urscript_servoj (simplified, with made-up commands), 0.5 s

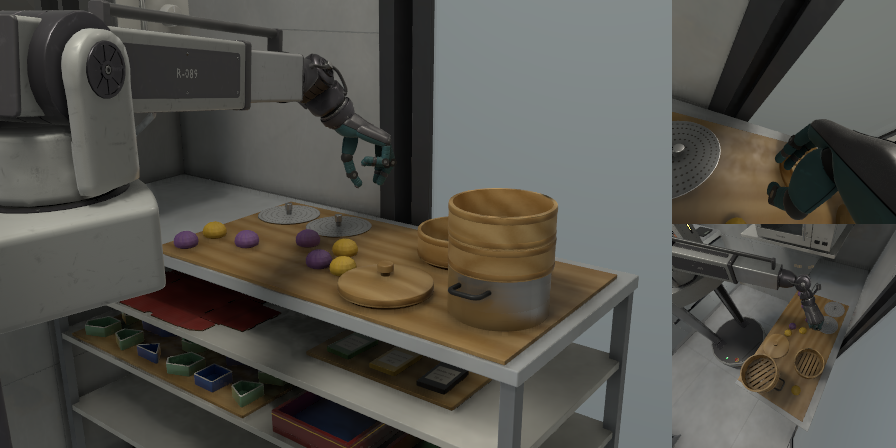R joints -29 82 167 -33 -58 57, 723 288 144, 1 -3 -100, 96 -29 2, 26, tips 16 26 121, 24 67 123, 6 66 122, -9 31 77, -19 32 70. Torso joints 697. Base. Camera -195 -826 523, 57 76 -31, 79 -61 -2
servoj([-0.5060, 1.4251, 0.167, -0.5688, -1.0167, 1.0002])
rq_move(185)
set_thumb([0.016, 0.026, 0.121])
set_index([0.024, 0.067, 0.123])
set_middle([0.006, 0.066, 0.122])
set_ring([-0.009, 0.031, 0.077])
set_little([-0.019, 0.032, 0.070])
set_torso([0.697])
set_base([0.000, 0.000, 0.0000])

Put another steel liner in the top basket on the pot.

servoj([-0.5906, 1.3901, 0.235, -0.5018, -0.9220, 0.9001])
rq_move(183)
set_thumb([0.015, 0.027, 0.122])
set_index([0.024, 0.068, 0.123])
set_middle([0.006, 0.068, 0.123])
set_ring([-0.009, 0.031, 0.078])
set_little([-0.018, 0.032, 0.069])
set_base([0.000, 0.000, -0.0001])
